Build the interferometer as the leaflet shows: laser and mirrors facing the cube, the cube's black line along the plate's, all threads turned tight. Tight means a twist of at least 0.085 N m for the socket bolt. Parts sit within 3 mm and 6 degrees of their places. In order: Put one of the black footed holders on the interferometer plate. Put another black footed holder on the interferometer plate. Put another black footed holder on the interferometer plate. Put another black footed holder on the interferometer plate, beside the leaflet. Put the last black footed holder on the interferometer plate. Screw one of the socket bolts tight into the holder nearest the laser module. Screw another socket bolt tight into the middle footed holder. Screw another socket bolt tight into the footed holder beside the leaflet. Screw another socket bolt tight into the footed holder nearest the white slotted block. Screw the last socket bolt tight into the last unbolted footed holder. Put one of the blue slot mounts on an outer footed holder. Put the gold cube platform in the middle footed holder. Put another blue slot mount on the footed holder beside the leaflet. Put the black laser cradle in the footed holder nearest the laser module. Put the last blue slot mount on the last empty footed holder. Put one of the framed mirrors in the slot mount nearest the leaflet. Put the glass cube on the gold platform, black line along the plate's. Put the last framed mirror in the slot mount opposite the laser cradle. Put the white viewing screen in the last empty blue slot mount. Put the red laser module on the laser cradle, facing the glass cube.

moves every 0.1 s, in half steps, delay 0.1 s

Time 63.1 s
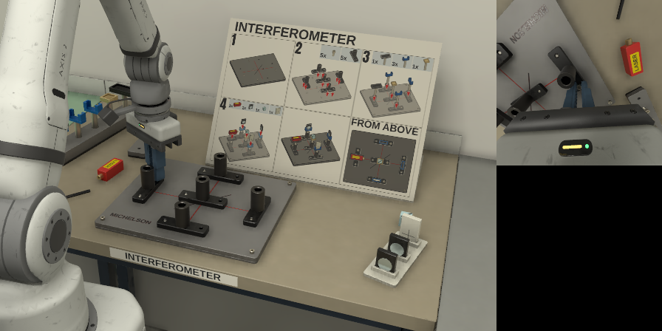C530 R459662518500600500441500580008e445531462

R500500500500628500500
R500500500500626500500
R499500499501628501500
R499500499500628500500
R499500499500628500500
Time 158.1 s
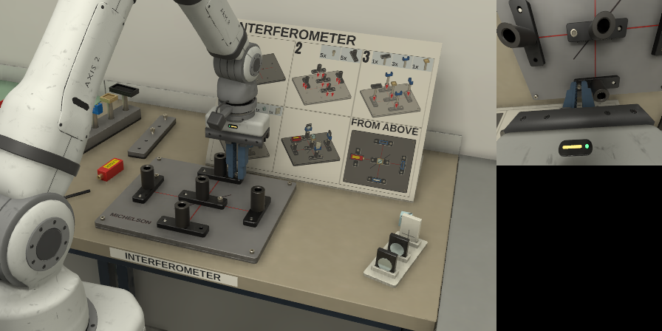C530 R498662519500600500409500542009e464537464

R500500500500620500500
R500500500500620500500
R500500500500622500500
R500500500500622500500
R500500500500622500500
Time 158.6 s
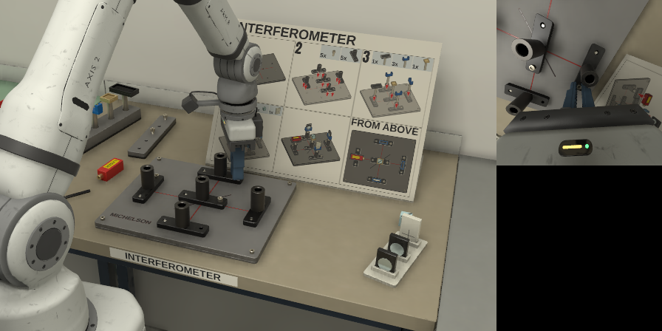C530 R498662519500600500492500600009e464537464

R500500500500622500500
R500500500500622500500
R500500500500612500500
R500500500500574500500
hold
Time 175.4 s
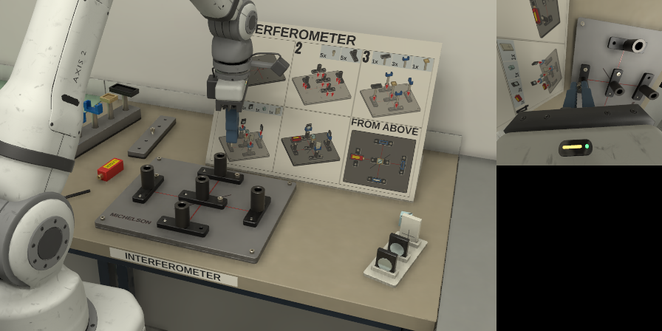C530 R497645521500600500497500400008e459531458

R554542409500420500500
R550542418500426500500
R538536438499444499500
R524530461499464499500
R511518482499482499500
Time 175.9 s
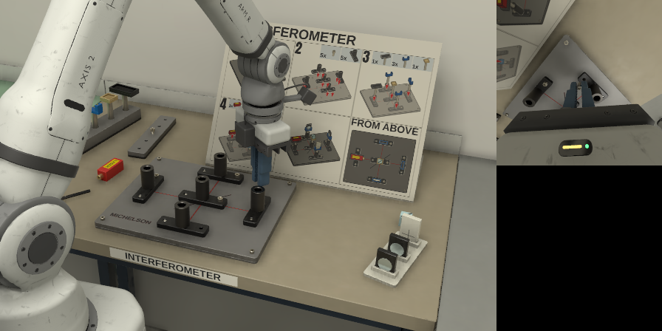C530 R509656501500600500554500416008e467531452

hold
hold
hold
R501500501
R501504501
R500506500
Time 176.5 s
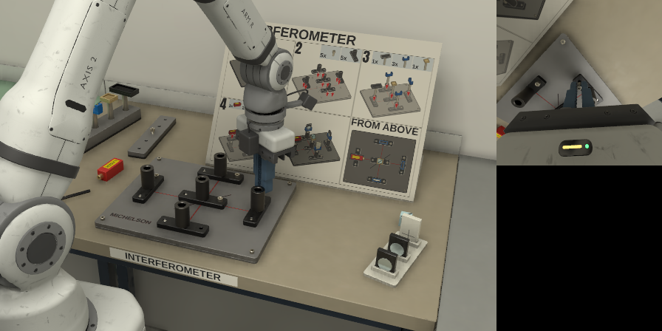C530 R510657500500600500558500419008e468532452

R500510500
R500510500
R500512500
R500514500
R500518500
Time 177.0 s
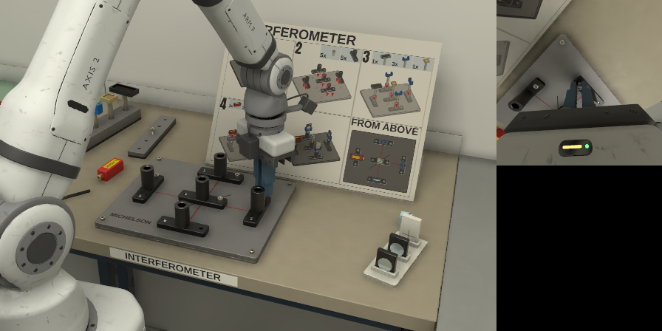C530 R510660500500600500558500419008e469533453

hold
hold
R500504500
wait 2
R500504500500546500500
R499504499500592500500
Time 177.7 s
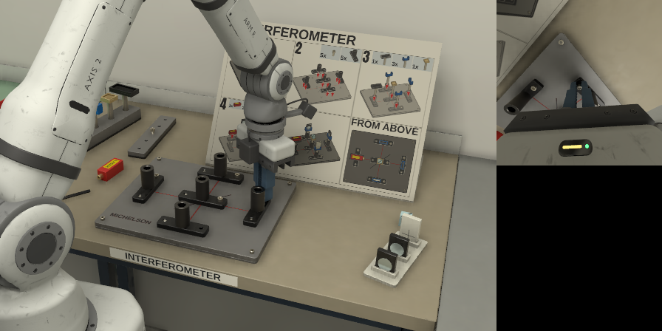C530 R510662500500600500558500419008e470534454

R499504499500618500500
R499504501501620501500
R499504501501622501500
R499504501500622500500
R499504501500620500500
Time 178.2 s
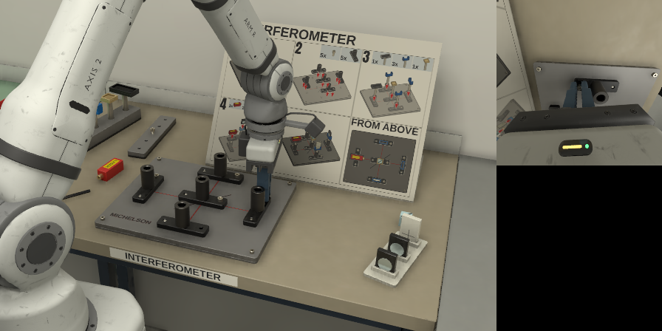C530 R510662500500600500471500404008e470534454

R499504501501620501500
R499502501501622501500
R499502501501622501500
R499502501500620500500
R500502503500620500500
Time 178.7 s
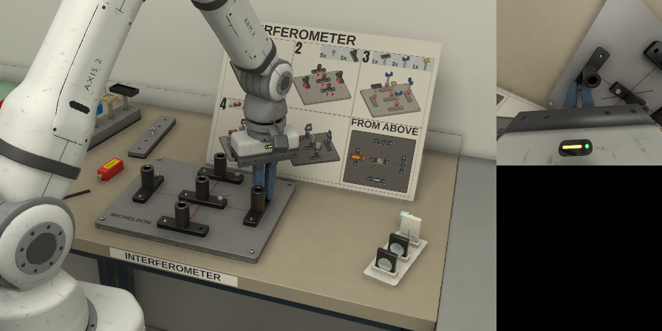C530 R510662500500600500403500477008e470533454

R500502503501622501500
R500502503501622501500
R501502501500622500500
R501502501500620500500
R501502501500620500500
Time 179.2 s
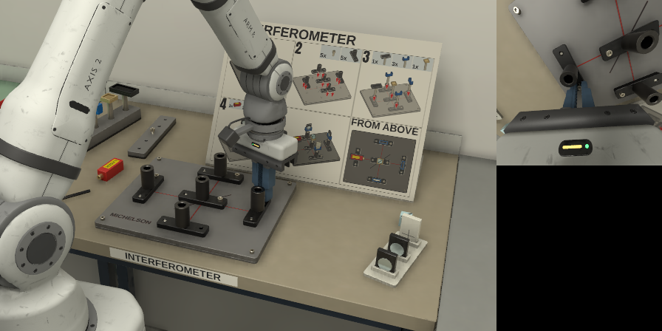C530 R510662500500600500431500572008e470534454

R501502501500620500500
R501502501501622499500
R501502501501622499500
R503502500500622500500
R503502500500620500500
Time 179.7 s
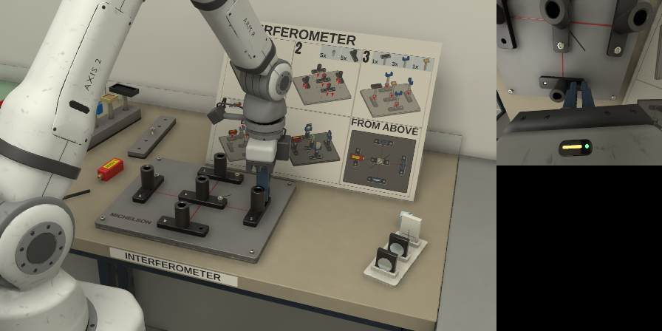C530 R510662500500600500527500596008e470534454

R503502500500620500500
R503502500501620499500
R501502499501622499500
R501502499500622500500
R501502499500622500500
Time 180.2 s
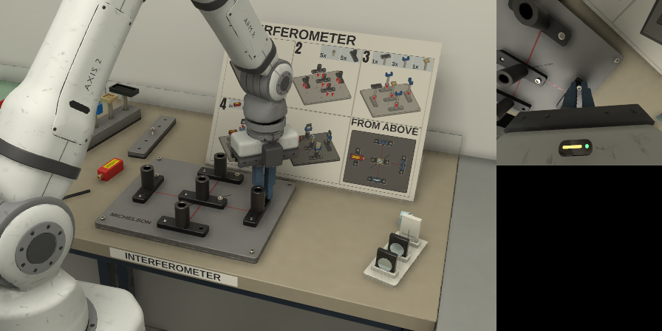C530 R510662500500600500597500526008e470534454

R501502499500614500500
R500502500500574500500
R500502500500532500500
hold
hold
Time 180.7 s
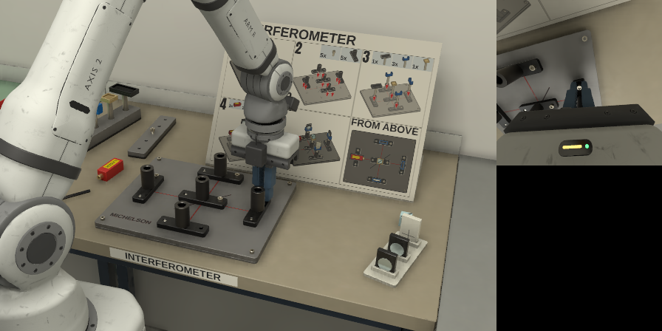C530 R510662500500600500589500454008e470534454

R500502500500500500510
R500502500500500500505
hold
hold
R500498500500492500500
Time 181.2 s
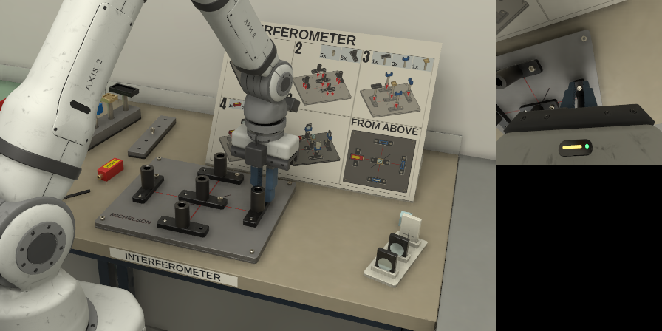C530 R510662500500600500588500453013e470534454

R500488500500450500500
R500478500500404500500
R500480500500378500500
R500490500500374500500
R500498500500372500500
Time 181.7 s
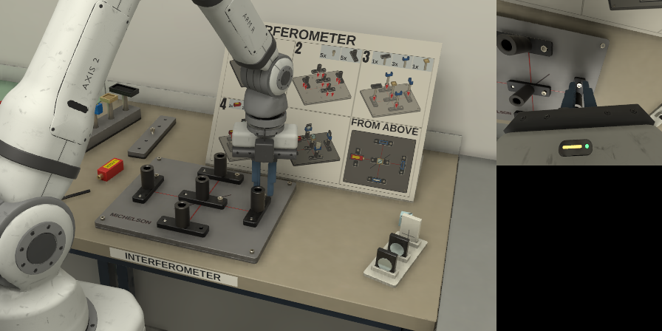C530 R510659500500600500600500505013e469533453

R499500499500372500500
R499500499500372500500
R500500500500372500500
R500500500500372500500
R500500500500372500500
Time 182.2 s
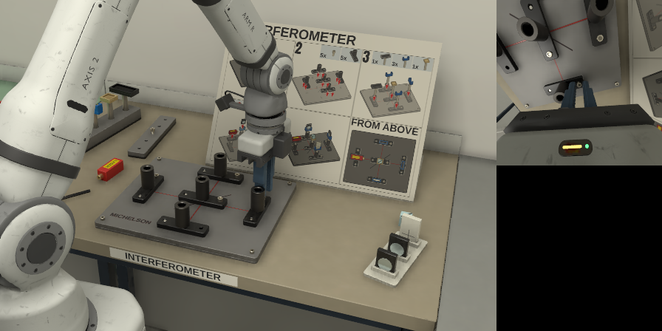C530 R510659500500600500540500592013e469532453

R500500500500372500500
R500500500500372500500
R500500500500372500500
R501502499500372500500
R501510499500372500500
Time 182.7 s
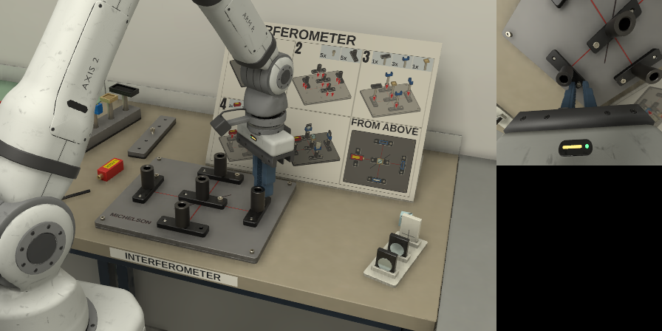C530 R510659500500600500435500576013e469532453

R500520500500378500500
R500518500500406500500
R500508500500442500487
R499500499501474499500
hold
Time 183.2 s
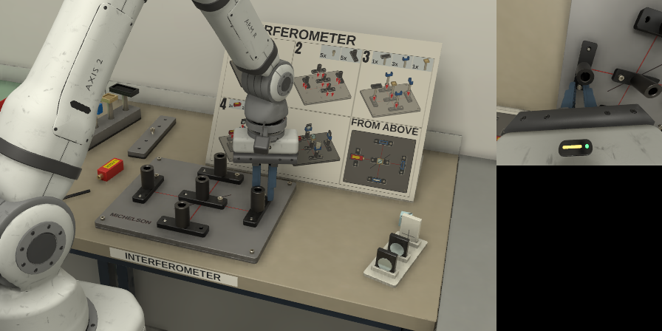C530 R510662500499600500400499498013e470534454

hold
hold
hold
R500500500500508500500
R500500500500544500500
R500500500500586500500
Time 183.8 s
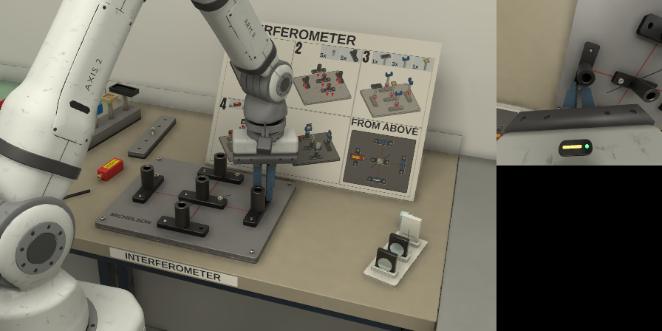C530 R510662500500600500400500496009e470534454

R500500500499612501500
R500500500499618501500
R500500500500618500500
R500500500500618500500
R500500500500618500500
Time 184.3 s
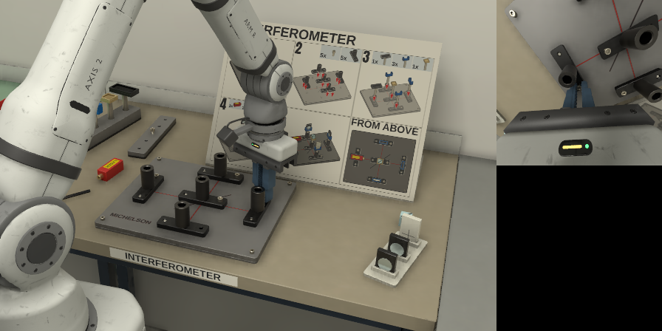C530 R510662500500600500434500575009e470534454

R500500500500618500500
R500500500500618500500
R500500500500618500500
R500500500500618500500
R500500500500618500500
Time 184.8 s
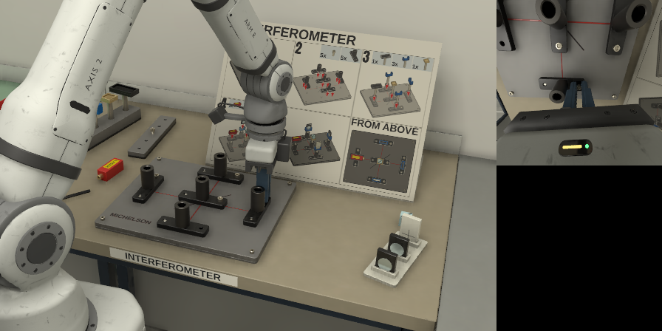C530 R510662500500600500530500595009e470534454

R500500500500618500500
R501500501500618500500
R501500501500618500500
R501500501500618500500
R501500501500618500500
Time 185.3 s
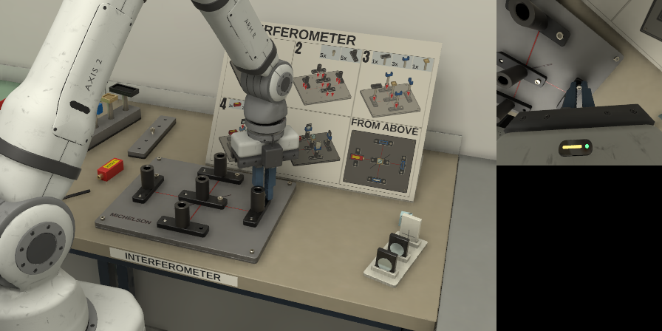C530 R510662500500600500597501524009e470534454

R501500501500610500500
R501500501501572499500
R501500501501530499500
R501500501500506500500
hold
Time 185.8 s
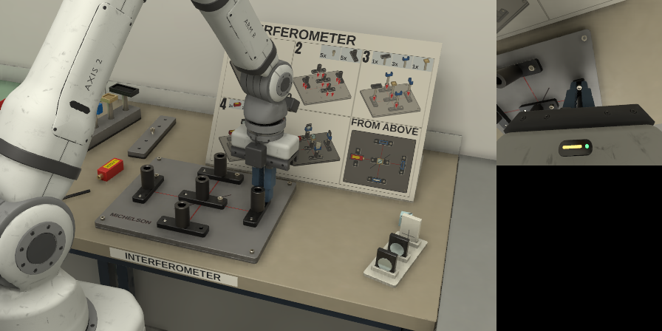C530 R510662500500600500588500453009e470534454

hold
R501500501501500499510
R501500501501500499505
hold
R500500500500498500500
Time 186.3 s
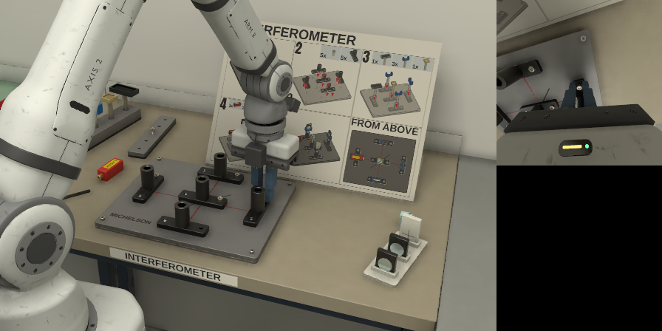C530 R510662500500600500588500452017e470534454

R500492500500472500500
R500480500500428500500
R500476500500392500500
R499486499500376500500
R500496500500374500500
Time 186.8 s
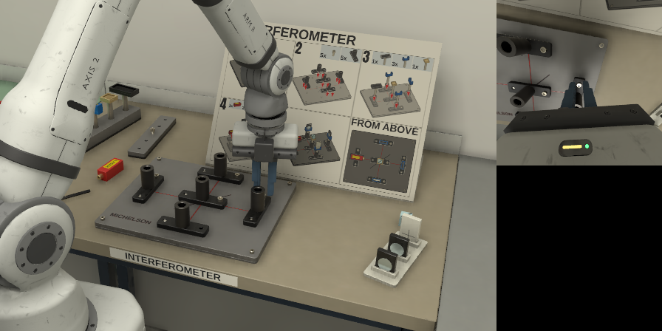C530 R510659500500600500600500503014e469533453

R500500500500374500500
R499500499500374500500
R499500499500374500500
R500500500499374499500
R500500500499374499500
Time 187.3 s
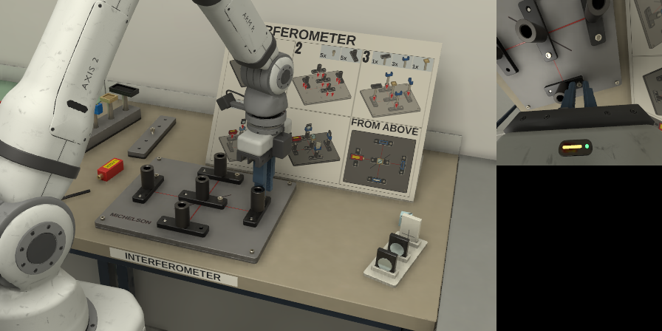C530 R510659500500600500543500590014e469532453

R500500500500374500500
R500500500500376500500
R500498500500376500500
R500500500500374500500
R500500500500374500500
